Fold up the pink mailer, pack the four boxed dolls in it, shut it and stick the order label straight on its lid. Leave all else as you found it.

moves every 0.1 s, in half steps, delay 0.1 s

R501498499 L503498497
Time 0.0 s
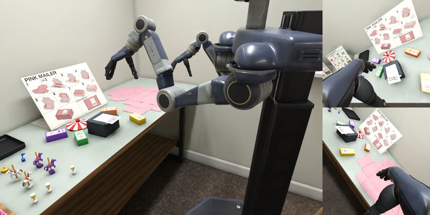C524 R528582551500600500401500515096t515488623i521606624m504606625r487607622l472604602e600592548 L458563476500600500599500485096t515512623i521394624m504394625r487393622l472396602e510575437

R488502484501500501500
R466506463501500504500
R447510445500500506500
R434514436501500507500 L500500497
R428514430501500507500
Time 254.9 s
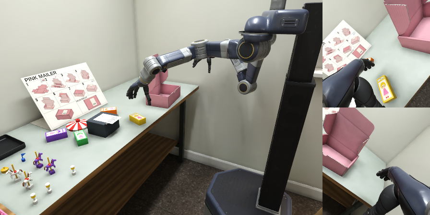C524 R572590619477597511413474542096t515488623i521606624m504607625r487606622l472605602e637608568 L471609509500600501568500427096t515516620i521388620m504386620r487385617l472387596e550545527

L495506494t500492503i500506503m500503501
L503498500499500501500t500487504i500508503m500504501
Lt500506497i500496498m500499500
Lt500511496i500493497
hold
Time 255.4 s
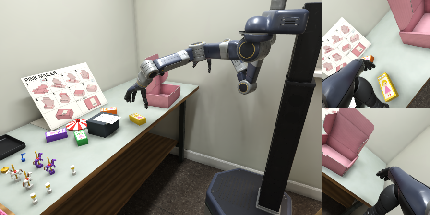C524 R572590619477597511413474542096t515488623i521606624m504607625r487606622l472605602e637608568 L470610509500600500568500427096t515514621i521389621m504387621r487385617l472388597e549546526

Lm500499500
hold
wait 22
L499526501
L497554506t500496502i500503502m500504502r500504502l500503502e498526491
L495572507500502500500i500501500m500501500e492530485
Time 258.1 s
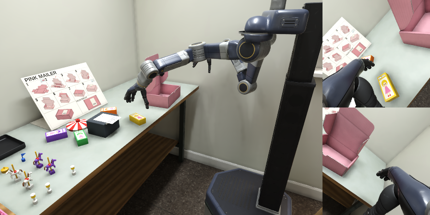C524 R572590619477597511413474542096t515488623i521606624m504607625r487606622l472605602e637608568 L470612509500600500568500427096t515520618i521386619m504385620r487385617l472388597e549547526

L493574507t500497502i500503502m500502502r500502502
L494566505t500497502i500504503m500504503r500504502l500504503
L497548506t500497502
L500526503t500496501i500503501m500502500
Lt500489503i500506502m500504501r500501501
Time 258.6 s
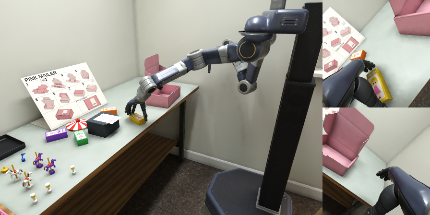C524 R572590619477597511413474542096t515488623i521606624m504607625r487606622l472605602e637608568 L468630511500600500568500426096t515516622i521390623m504391624r488391620l472393601e548556522

L501498499t501500500i500501500m500501500
Lt500501500i500503501m500503501r500502501l500504502
Lt500505498i500499500m500510501r500511501l500510505
Lr500512501l500508504
Lr500505500l500503502
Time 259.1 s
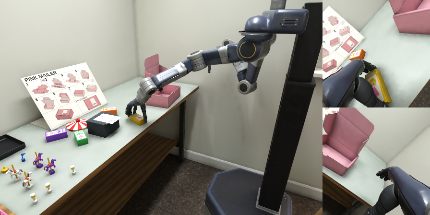C524 R572590619477597511413474542096t515488623i521606624m504607625r487606622l472605602e637608568 L468631511500600500568500426096t515513622i521398626m504397625r488396621l472399604e548557522

Lm500500501r500503500l500501501
Lt500494502i500504501m500501500
Lt500499501m500503499r500503500
Lt500492503i500505500m500504500l500501501
Lt500491502i500504500m500502500
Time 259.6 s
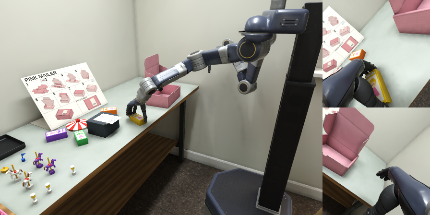C524 R572590619477597511413474542096t515488623i521606624m504607625r487606622l472605602e637608568 L468631511500600500568500426095t515513622i521400626m504404625r488405622l472404606e548557522

Lt500501499
Lt500495501i500499500m500501500l500502501
Lt499488503i500503501m500503500r500502500
Lt500480504i500507501m500504500r500502500
Lt500479503i500509501m500506500r500503500
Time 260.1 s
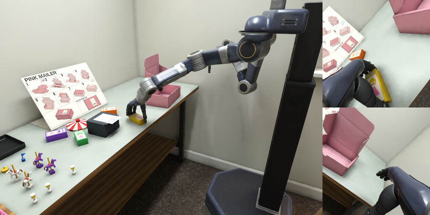C524 R572590619477597511413474542096t515488623i521606624m504607625r487606622l472605602e637608568 L468631511500600500568500426090t515509624i520403626m504404625r488404621l472406607e548557522

L501496499m500507500r500504501
L501480499r500505501
L501460499t499483502m500508500e500476508
L501444499r500504500e499468511
L501438499e501472510
